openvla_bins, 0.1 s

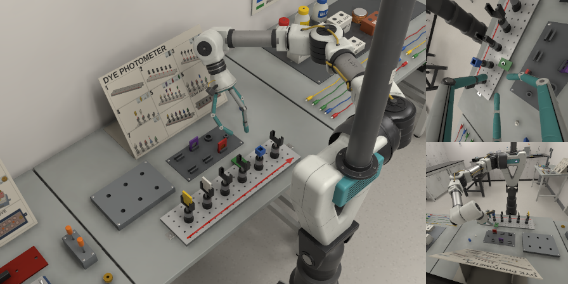R 89 -45 1777, 36 87 34, -49 -13 86, 52, tips 0 -33 199, 29 16 199, -28 16 199. Base. Camera 1406, 0 -67 -75

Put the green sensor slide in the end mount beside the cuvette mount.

124 138 134 124 129 125 76 128 128 128 128 128 128 128 128 128 128 128 128
